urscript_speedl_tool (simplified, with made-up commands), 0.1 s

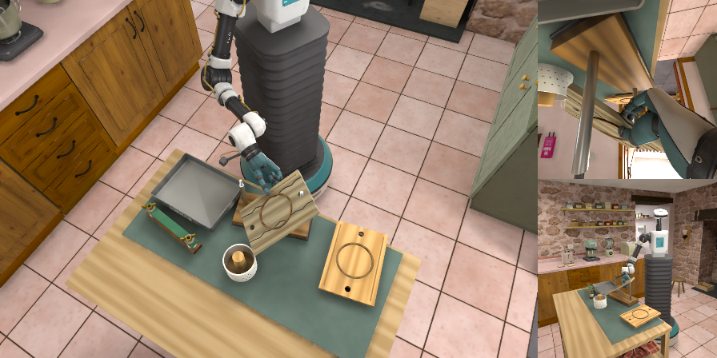R -46 1018 573, 28 -19 -94, 52 85 -2, 13, tips 15 31 125, 24 59 126, 7 59 125, -10 40 66, -21 39 60. Base. Camera 1167, -4 85 53, 100 5 0

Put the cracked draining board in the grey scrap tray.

speedl(in_tool([0.000, 0.000, 0.000, 0.00, 0.00, 0.00]), a=5)
rq_move(249)
set_thumb([0.010, 0.142, -0.040])
set_index([-0.010, -0.024, -0.025])
set_middle([-0.011, -0.012, -0.027])
set_ring([0.000, 0.010, -0.010])
set_little([-0.002, 0.000, -0.012])
set_base([0.000, 0.000, 0.00])
